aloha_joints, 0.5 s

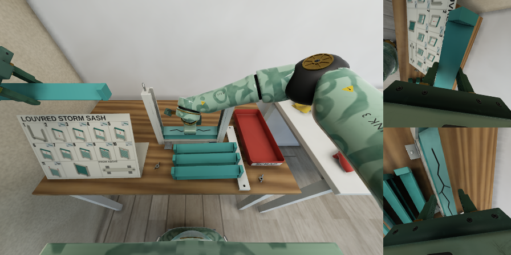R joints 106 4 -120 87 -129 70 -15, 553 5 861, 42 -1 -91, 91 0 42, 53. L joints 136 84 -102 116 -124 109 -93, 456 421 1118, 42 0 -91, 91 0 42, 42. Torso joints 290. Base. Head 0 50. Camera 163 0 1321, 64 0 -77, 0 -100 0
[2.367, 1.464, -1.774, 2.026, -2.163, 1.894, -1.616, 0.38, 1.843, 0.064, -2.103, 1.518, -2.247, 1.220, -0.266, 0.48, 0.290, 0.000, 0.000, 0.000, -0.002, 0.873]

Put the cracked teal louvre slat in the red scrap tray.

[2.367, 1.464, -1.774, 2.026, -2.161, 1.893, -1.616, 0.30, 1.797, 0.055, -2.121, 1.488, -2.279, 1.189, -0.250, 0.48, 0.290, 0.000, 0.000, 0.000, 0.001, 0.872]
